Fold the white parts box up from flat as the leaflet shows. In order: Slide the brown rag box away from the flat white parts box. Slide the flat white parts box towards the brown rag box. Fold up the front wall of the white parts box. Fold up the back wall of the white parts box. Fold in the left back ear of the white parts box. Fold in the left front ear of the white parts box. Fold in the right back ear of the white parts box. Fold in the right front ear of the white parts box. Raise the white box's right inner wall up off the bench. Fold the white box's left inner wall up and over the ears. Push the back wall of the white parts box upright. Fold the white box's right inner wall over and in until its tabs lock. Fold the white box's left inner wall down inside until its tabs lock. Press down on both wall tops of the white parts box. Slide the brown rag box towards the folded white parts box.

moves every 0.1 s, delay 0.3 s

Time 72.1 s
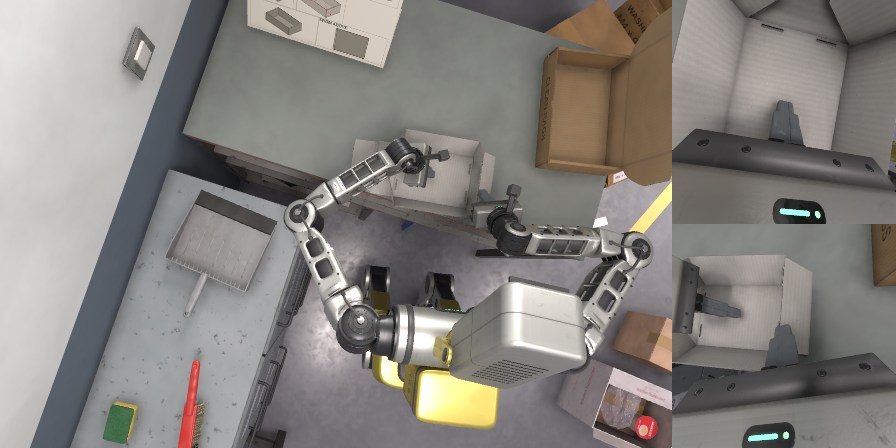C586 R599789289495580560599498511000e673756250 L573812305554584491482502402000e483769270

R486513503498486500500
R493510502498492500500
hold
hold
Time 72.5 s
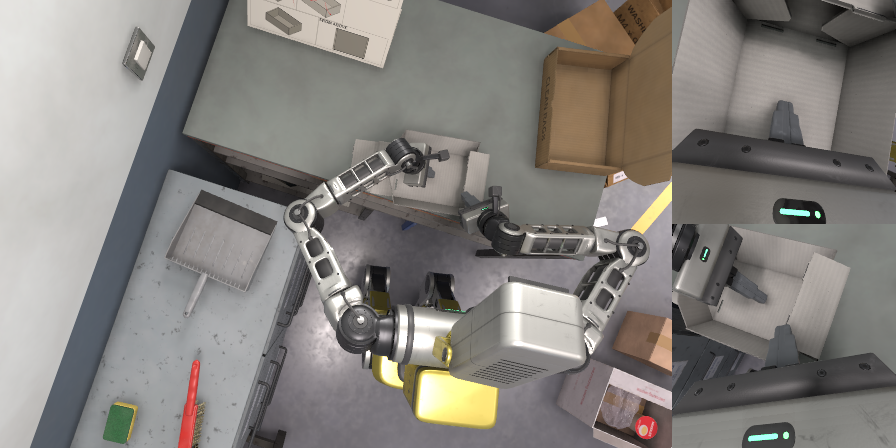C586 R589792288479580556592498538000e672757251 L573812305554584491482502402000e483770270

R502506500498500499500
R502506501498500500500
R501506501499500504500
R499506501500501508500
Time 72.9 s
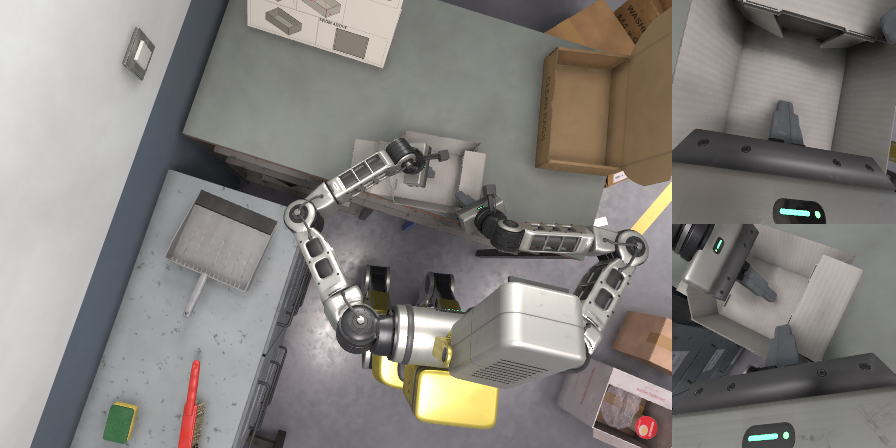C586 R586793288474580555589498545000e672758251 L573812305554584491482502402000e483770270

R496505502500501510500
R492505502500500511500
R490503503500500509500
R489502504500500506500
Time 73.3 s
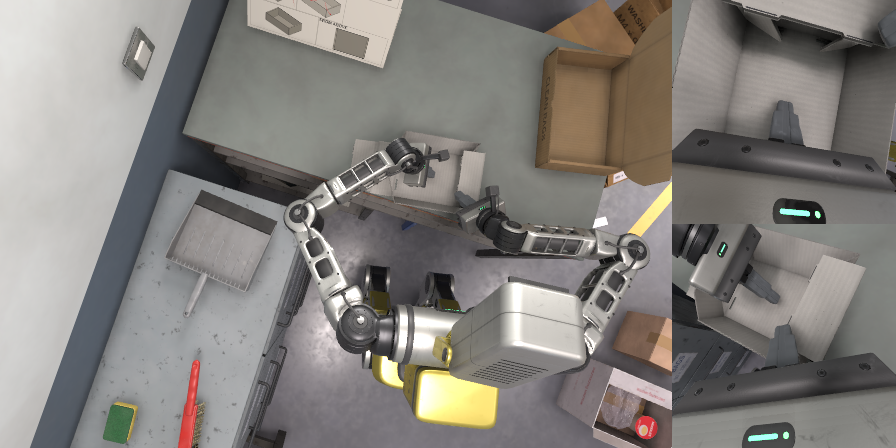C586 R585794288468576556589505545000e674759248 L573812305554584491482502402000e483770270

R489502505
R491503504
hold
R499502503
